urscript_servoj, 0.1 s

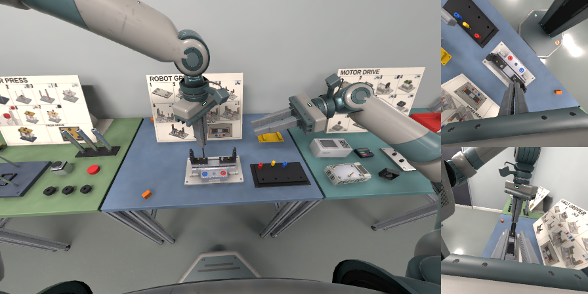R joints 53 63 -42 123 128 -55 -45, 479 -140 226, 0 94 -34, 100 0 0, 28. L joints 131 16 -120 116 122 -62 135, 480 35 171, -1 0 -100, -81 58 1, 5. Torso joints 649. Base. Camera 134 -7 523, 67 -4 -74, -6 -100 0
servoj([0.9204, 1.0977, -0.7273, 2.1509, 2.2381, -0.9563, -0.7802]) # right
rq_move(200) # right
servoj([2.2813, 0.2838, -2.0986, 2.0162, 2.1330, -1.0796, 2.3529]) # left
rq_move(246) # left
set_torso([0.649])
set_base([0.000, 0.000, 0.0000])

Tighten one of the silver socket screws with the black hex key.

servoj([2.2797, 0.2828, -2.1010, 2.0177, 2.1302, -1.0765, 2.3567]) # left
rq_move(247) # left
set_base([0.000, 0.000, -0.0002])
